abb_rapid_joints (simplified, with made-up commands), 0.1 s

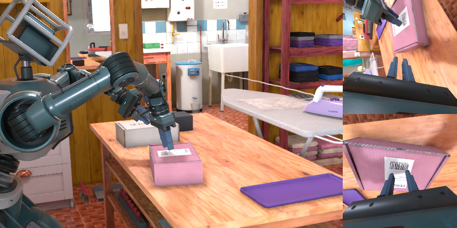R joints 120 10 -120 91 -69 61 54, 490 1 107, 20 6 -98, -30 95 0, 30. L joints 122 76 -120 136 68 -36 -55, 442 176 166, 64 -51 -58, -45 37 -82, 13. Torso joints 270. Base. Camera 243 -1706 577, 15 97 -20, 99 -16 -3
T_ROB_R: MoveAbsJ [120.1,10.0,-120.1,91.0,-68.9,60.9,53.7], v10, fine, tool0;
T_ROB_R: g_MoveTo 29.9;
T_ROB_L: MoveAbsJ [122.4,75.6,-119.9,136.3,68.2,-36.1,-55.1], v10, fine, tool0;
T_ROB_L: g_MoveTo 13.1;
Set_torso [270.0];
Set_base [0.0,0.0,0.0];

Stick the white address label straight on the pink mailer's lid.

T_ROB_R: MoveAbsJ [119.9,9.9,-120.9,94.0,-70.5,59.1,56.7], v150, fine, tool0;
T_ROB_L: MoveAbsJ [122.4,75.6,-119.9,136.2,68.1,-36.1,-55.1], v10, fine, tool0;
Set_base [0.1,-0.1,0.0];
